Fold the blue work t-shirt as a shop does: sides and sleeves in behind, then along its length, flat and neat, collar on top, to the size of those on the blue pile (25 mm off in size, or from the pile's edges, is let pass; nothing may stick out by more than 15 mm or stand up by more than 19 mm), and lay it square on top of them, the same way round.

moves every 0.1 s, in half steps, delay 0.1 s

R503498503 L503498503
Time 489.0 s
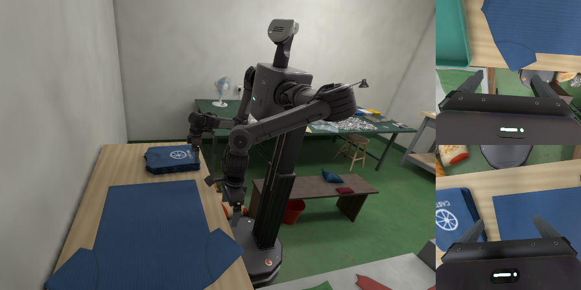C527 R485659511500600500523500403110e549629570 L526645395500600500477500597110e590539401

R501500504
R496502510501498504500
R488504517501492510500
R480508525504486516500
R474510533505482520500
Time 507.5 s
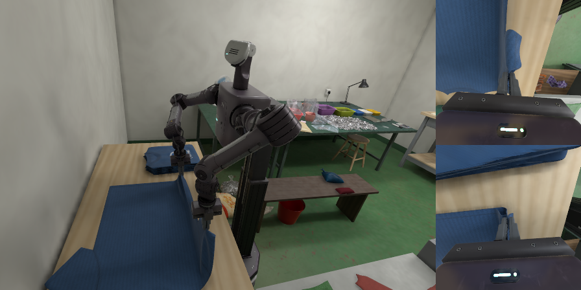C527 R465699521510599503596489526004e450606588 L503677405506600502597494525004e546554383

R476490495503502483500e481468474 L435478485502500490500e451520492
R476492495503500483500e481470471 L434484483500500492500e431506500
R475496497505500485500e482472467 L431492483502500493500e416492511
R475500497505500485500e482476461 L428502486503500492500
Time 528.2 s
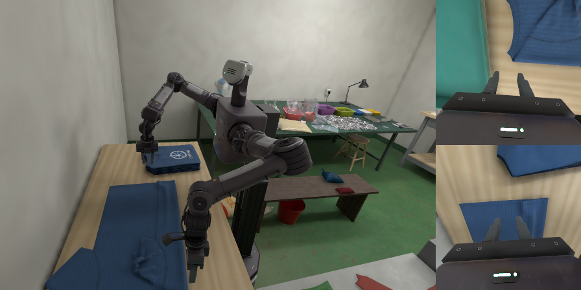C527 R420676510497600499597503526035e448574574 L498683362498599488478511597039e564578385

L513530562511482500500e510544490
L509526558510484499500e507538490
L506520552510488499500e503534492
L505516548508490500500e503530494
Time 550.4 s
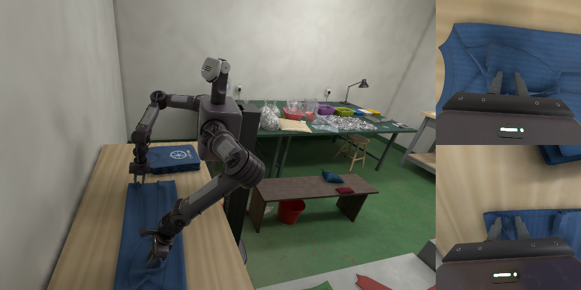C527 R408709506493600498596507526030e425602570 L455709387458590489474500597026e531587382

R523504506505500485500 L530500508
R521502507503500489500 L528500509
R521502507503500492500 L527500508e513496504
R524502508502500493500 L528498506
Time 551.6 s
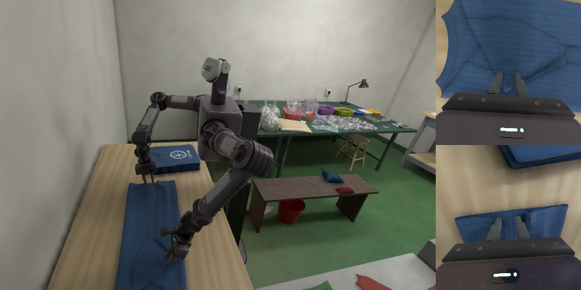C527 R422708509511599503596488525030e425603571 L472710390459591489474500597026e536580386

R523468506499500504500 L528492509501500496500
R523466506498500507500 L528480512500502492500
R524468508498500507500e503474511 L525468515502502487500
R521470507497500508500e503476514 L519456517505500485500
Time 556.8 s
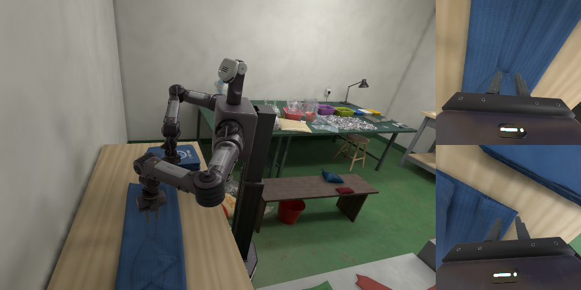C527 R451700518500600500564500577030e450593582 L446692427500600500590500545029e503609385

R500500500500484500500 L460498542499534501500e443504522
R503502500500484500500 L461498543500534500500e443500524
R504502501500482500500 L462498545500532500500e443492527
R503502500500482500500 L461498546500532500500e439478531
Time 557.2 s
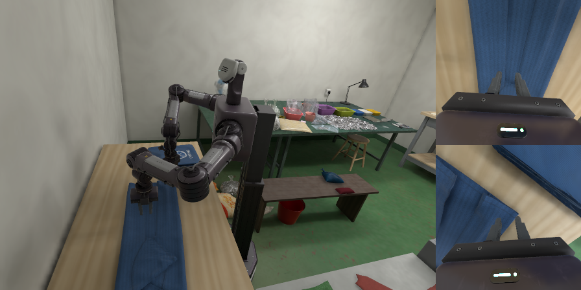C527 R451700517500600500554500584030e450592580 L437692436500600500598500520029e491609390

R503502500500484500500 L462498547500534500500e444476531
R501502501500484500500 L464496546501534501500e443474536
R500500500499482501500 L465498547501532501500e447470537
R503502500500482500500 L467498546499532501500e448470541
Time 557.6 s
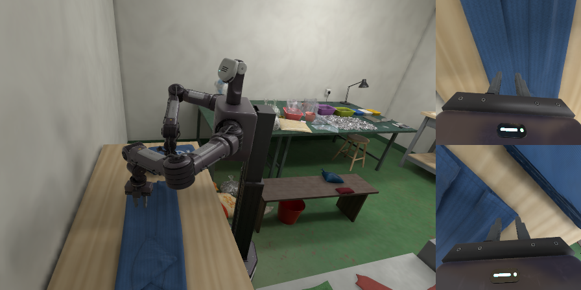C527 R451701517500600500542500591030e450592579 L428692446500600501600500495029e479603397

R503500500500484500500 L469496549499534501500e450468546
R503502500500484500500 L471498548500534500500e454470547
R503500500500482500500 L471498548500532500500e455472552
R503502500500482500500 L472500549500532500500e459480550
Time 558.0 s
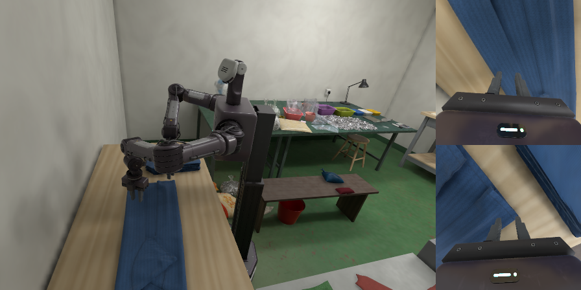C527 R451701517500600500530499596030e450591578 L421692456500600500595500470029e469596407

R503502500499482501500 L472500549501534501500
R503502500500484500500 L472502549500534500500
R501500499500484500500 L472504552500532500500
R500502500500482500500 L472506555501532501500
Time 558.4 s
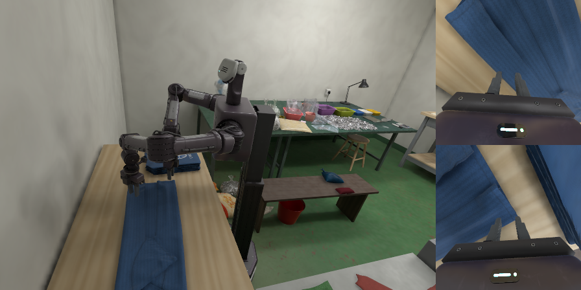C527 R451702516500600500517500599030e449590577 L414693466501600500585499447029e462595418

R501502501500482500500 L472506555501532501500
R503502500500484500500 L474508553499534501500
R503502500500484500500 L475510552499534501500
R503502500500482500500 L476510553500534500500
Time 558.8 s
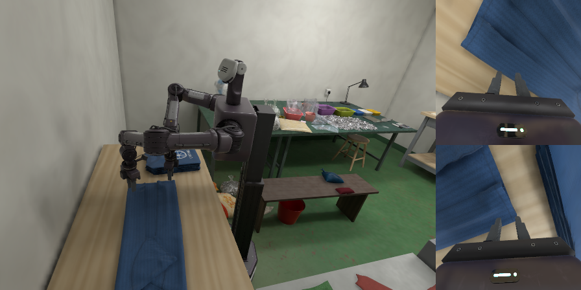C527 R451703516500600501504499600030e449590576 L408695478500600500568500427029e456596430

R503500500500482500500 L478512555500532500500
R501500499500484500500 L479512556500532500500
R501502499499484501500 L481514555501534501500
R501502499499482501500 L482514553501534501500
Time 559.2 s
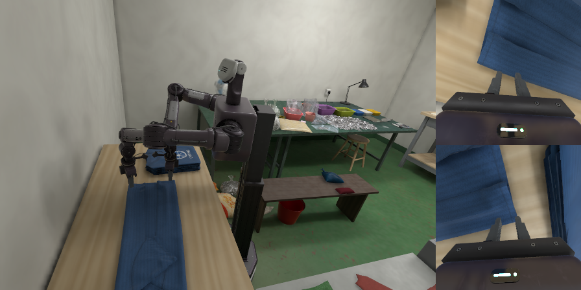C527 R451703516500600500490500600030e449589575 L402698490501600500547500412029e452598443

R503500500500484500500 L486516552499530501500
R503500500500486500500 L491516548499528501500
R501502499500488500500 L495518538500524500500
R503500497500490500500 L495514527501516501500
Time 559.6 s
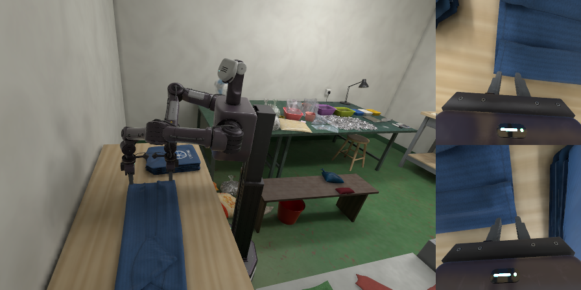C527 R451704516500600500479500598030e449589574 L399702500501600500527499404029e451601456

L498510516501510501500
hold
hold
hold
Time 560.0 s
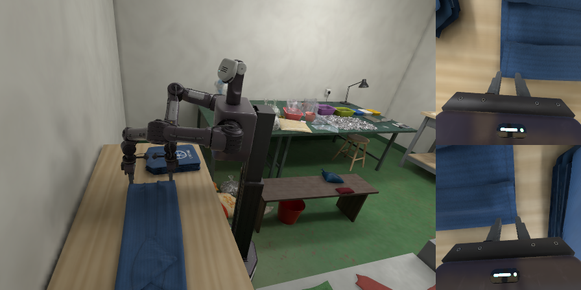C527 R451704515500600500477500597030e449589574 L399704502500600500523500403029e451602458

hold
hold
R501500499 L503500497
L504500496
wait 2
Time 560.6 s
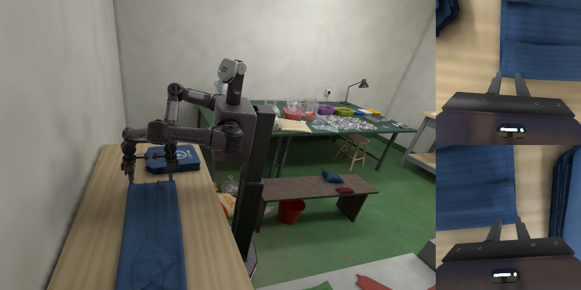C527 R451704515500600500477500597030e449589574 L399704502500600500523500403029e451602458

R503502500 L503500500
R509516497 L506514500
R513530496e496518484 L509530497
R509532497 L506532497
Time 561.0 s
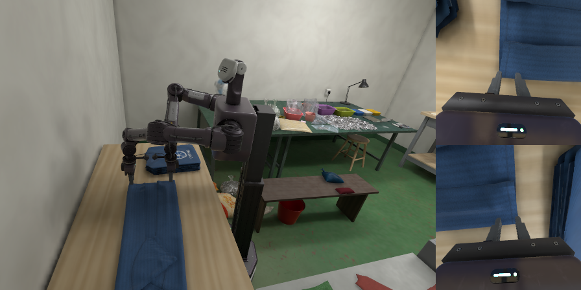C527 R452706515500600500477500597030e449591572 L399706502500600500523500403029e451604458

R504526499 L504526499
R503520500 L503520500
R503516500 L503516500
R503512500 L503512500
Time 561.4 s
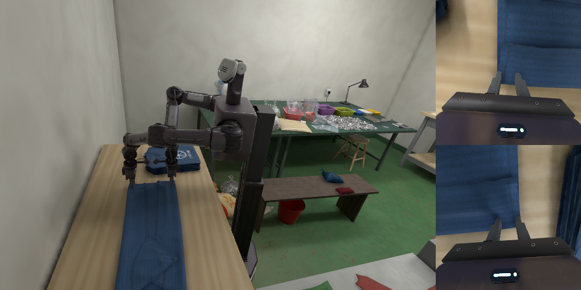C527 R452712515500600500477500597030e448594571 L400712502500600500523500403029e451607460

R503508500 L501508499
R503506500
hold
hold
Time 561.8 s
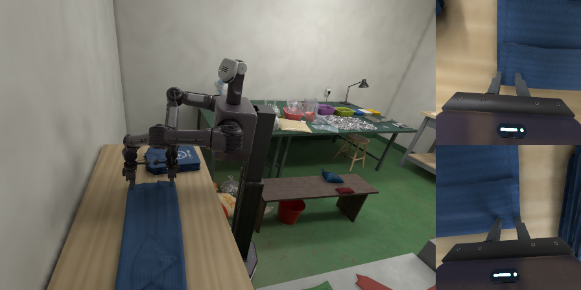C527 R452713515500600500477500597030e448595570 L400713502500600500523500403029e451608460

R503504500499500499495 L504504499500500500496
R503504497 L504504496
R504504496501500499490 L503504494499500499492
R504504493 L504504493
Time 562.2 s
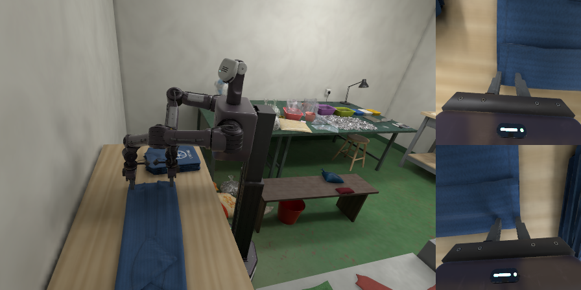C527 R452713514500600500477500597030e448595570 L400713502500600500523500403028e451608460

R504504493500500500490 L506504492500500500490
R504504496500500500495
R504504496499498499492 L504504493499500499494
R504504496 L506504492
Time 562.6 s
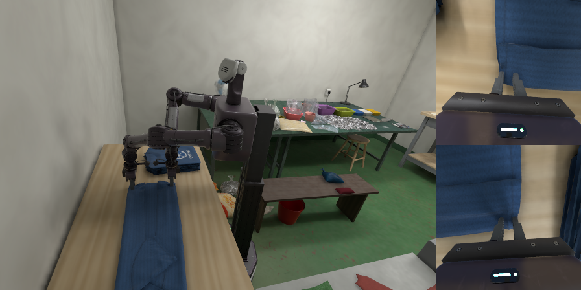C527 R453713513500600500477500597013e448595569 L400713501500600501523500403013e451608459

R504504496500500500496 L506504492499500501495
R504504493 L504504490
R506504492500500500497 L504504490
hold
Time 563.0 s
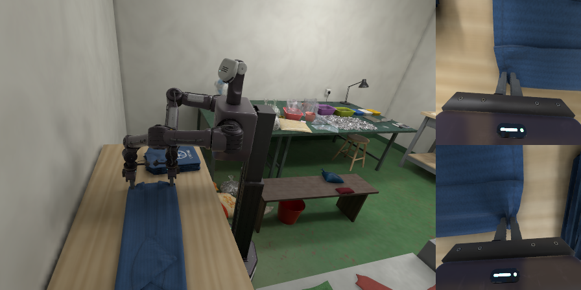C527 R453713512499600500477500597003e448596568 L400713500499600500523500403007e451607457

R503504497499500499506
R503504497499500499495 L504504496499500499495
hold
hold
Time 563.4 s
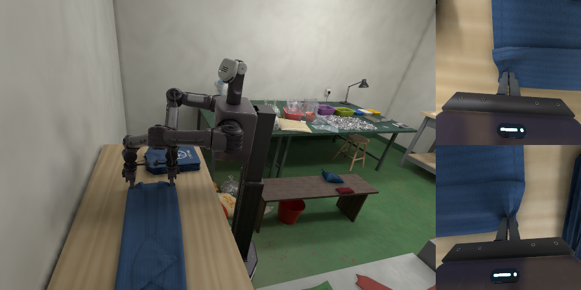C527 R453713512500600500477500597005e448596568 L400713499500600500523500403002e451607457

hold
hold
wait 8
R503498500 L503498497
R503492500 L503490497
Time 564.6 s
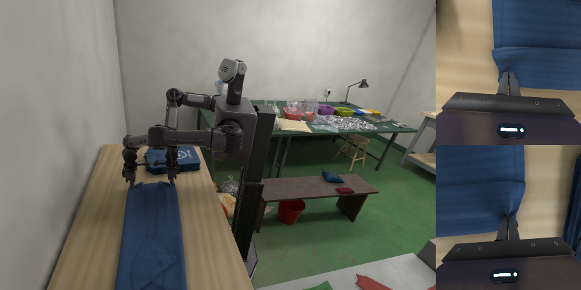C527 R453713512500600500477500597002e448596568 L400713499500600500523500403002e451607457

R503484500 L504482499e501484501
R503474500 L504472499
R501468501 L504468499
R501468501 L503468500
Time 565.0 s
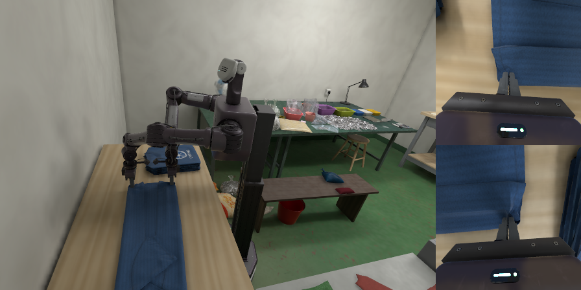C527 R453708512500600500477500597002e449592570 L400708499500600500523500403002e451603456

R503474500 L503472500
R503480500 L503478500
hold
R503496500 L503496500
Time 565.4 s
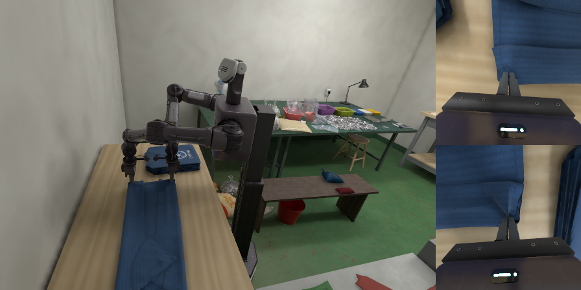C527 R453704512500600500477500597002e449590571 L400704499500600500523500403002e451600455

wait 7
R500496500 L501496499
R501484501 L501482501
R501468501 L501468504
R500454506 L501454507
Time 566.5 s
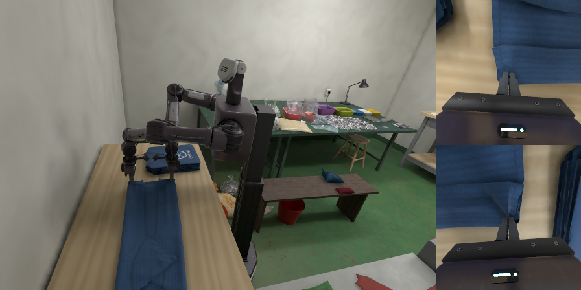C527 R453702512500600500477500597002e450587572 L400701499500600500523500403002e451598454

R500446511e511460514 L501444510
R498438516e514456523 L500436514
R500432520501500499500 L498432518
R498430524503500500500 L498430524503500500500
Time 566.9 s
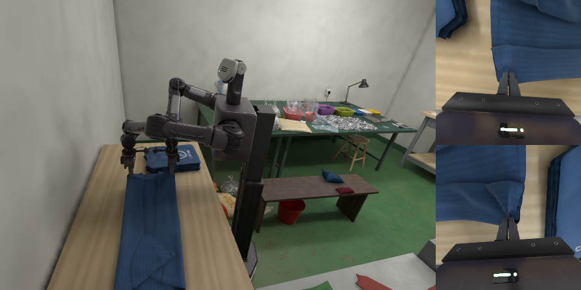C527 R452689514500600500477500597002e452578578 L400689502500600500523500403002e452591455

R497428528504500501500 L497428528504500501500
R495426532506500500500 L495426532504500501500
R494426537506500500500 L494424537504500501500
R492428541507500502500e532456530 L495428538506500500500e511468534
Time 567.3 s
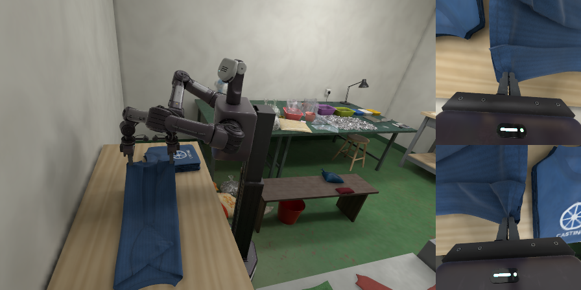C527 R451673521499600503477497597002e458569586 L398673508499600503523503403002e453584459

R492430541510500502500e532456525 L494430542507500502500e515462536
R494434542510500502500e532462522 L494432542508500503500e513468537
R492436544510500502500e539454521 L492434544510500502500
R491440548510500502500e545448515 L492440547510500502500
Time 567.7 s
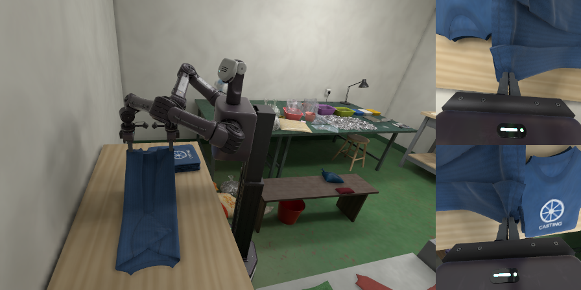C527 R449658530498600508477491597002e466559592 L396658518498600508523509403002e456576466

R491444548510500502500e544456514 L492444547508500503500
R491448545510500502500e545456506 L492450547510500504500
R491452545510500502500e542460504 L492454544511500503500
R492458541511500503500e531472503 L494460539510500502500e515492541
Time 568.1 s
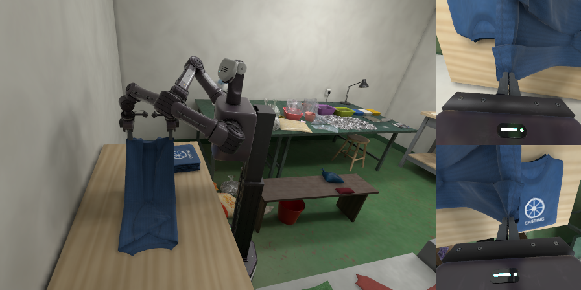C527 R446646541497599515477485596002e477549595 L393646529496599515523516404002e459574474

R494466537510500502500e521482502 L495466535508500503500
R495476530507500502500e518484499 L497472528508500503500
R495482521507500502500e517484495 L498480521507500502500
R500488511507500502500e513486488 L500488511504500501500
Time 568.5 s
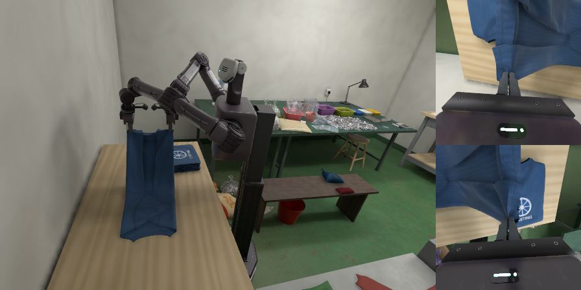C527 R444640549495598521477479595002e482545596 L392639536495598521523522405002e461573479

R500492506e510486485 L501494504504500501500
R501496501504500501500 L503496500
hold
R503498497
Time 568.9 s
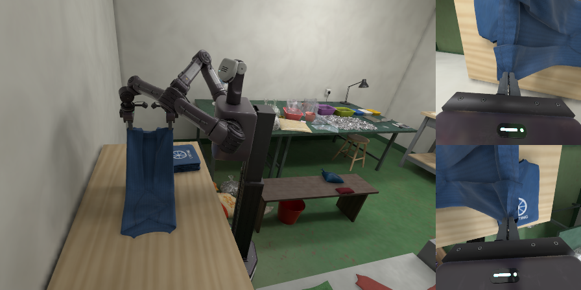C527 R444639550495597524478475594002e484543594 L391638538495597524522524406002e461573479

hold
hold
hold
R504498496 L506500494
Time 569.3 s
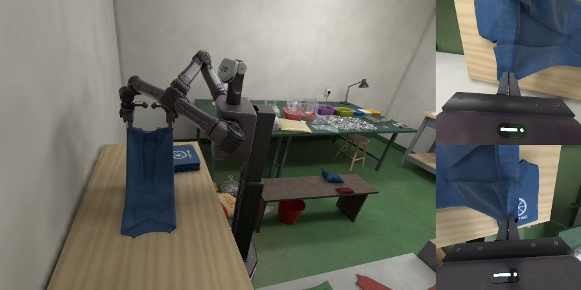C527 R444639550495597524478475594002e484543594 L391638538495597523522524406002e461573479

hold
R503498497500500500500 L506498494
R503498497
hold
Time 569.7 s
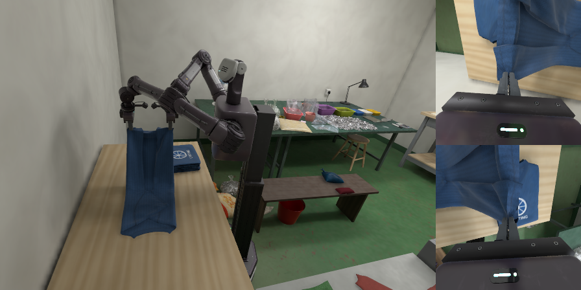C527 R444639550495597524478475594002e484543594 L391638538495597523522524406002e461572479

hold
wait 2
R504498490 L504500487503500500500
R505498482 L505500479504500501500
R506498466500500500500 L508498465506500500500
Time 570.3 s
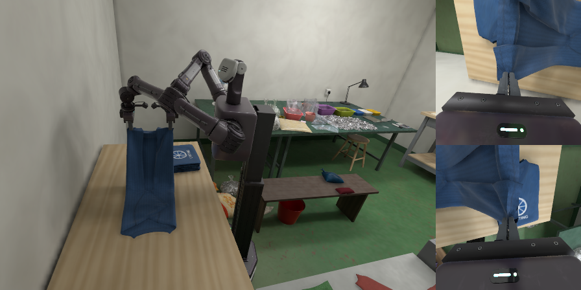C527 R444639549495597524478476594002e483543592 L391639537494597524522525406002e460572474

R508500453 L511498454507500502500
R510500444 L511498442507500502500
R510500438497500500500 L511500437506500500500
R511502434 L513504435504500501500
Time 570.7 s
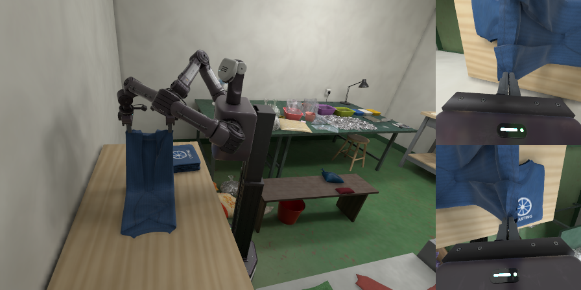C527 R445639539495597524478476594002e480543585 L393638526493596529522529407002e458570457

R511506434e481502443 L514506434504500501500
R513508432 L514506431506500500500
R514508431 L514508431507500502500
R515510432 L515512432507500502500
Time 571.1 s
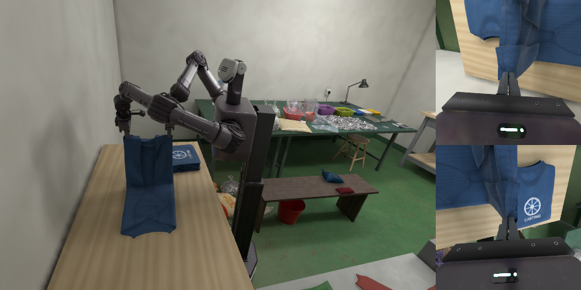C527 R448640524495597523477477595002e476543572 L395640512492594532522533408002e460571438

R515514435497500500500 L515514432
R515520438 L515518438504500501500
R515524441 L515524444504500501500
R514530448 L517530448506500500500
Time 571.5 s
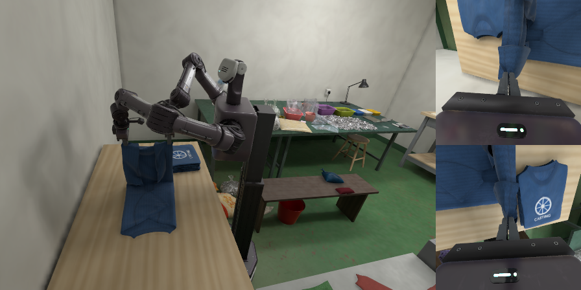C527 R451644510495597522477478595002e473547561 L398644497491593536522537410002e464575423

R515532455 L514532454506500500500
R511528465497500500500 L512530463504500501500
R509522475e495512472 L509522475506500503500
R506516486 L507514485506500503500
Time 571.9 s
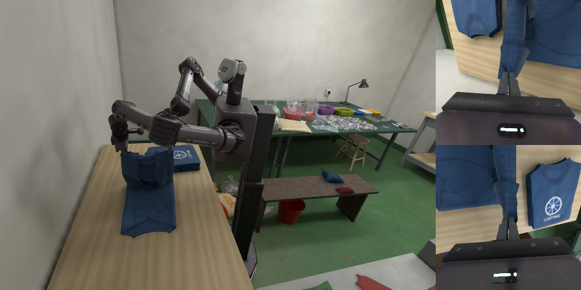C527 R453651500495598521478478595002e470550553 L400651487491591540521541411002e468580414

R504510493 L506508492504500501500
L503504497503500500500
L501500501
R503498503
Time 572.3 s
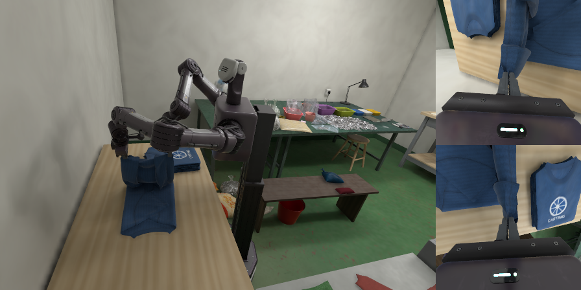C527 R453653498495598521478479595002e470551551 L401653485490590543521544413002e469581411

hold
hold
hold
R503500503 L501498504
R503500506 L501498507
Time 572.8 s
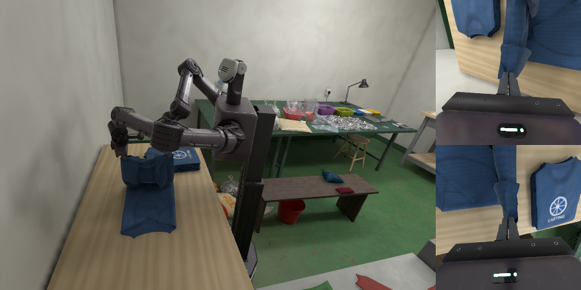C527 R453653498495598521477479595002e470551551 L401653485490590543521544413002e469581411

L501498507
R501498504
hold
hold
hold
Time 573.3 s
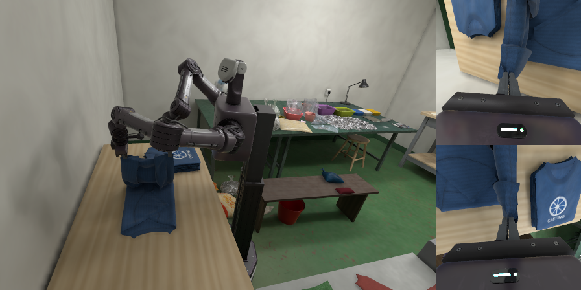C527 R453653498495598521477479595002e470551551 L400653486490590543521544413002e469581412

L503498503
L503498506 B500500501
R503500506 L503498509500502500500 B500500503
R503500509500502500500 L503498511 B500500505
R503498511500504500500 L503498514500502500500 B501500506
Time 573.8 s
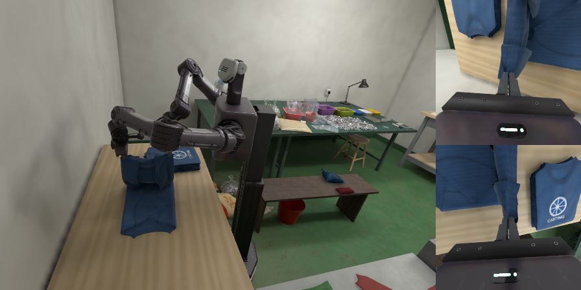C527 R453653498495598521477479595002e470551551 L401653486490590543521544413002e469581412

R504498513500504500500 L501498518500504500500 B501500508
R503498514500504500500 L501498521500504500500 B501500510
R503500517500504500500 L501498524500504500500 B502499511
R504498518500504500500 L501498527500506503500 B502499513
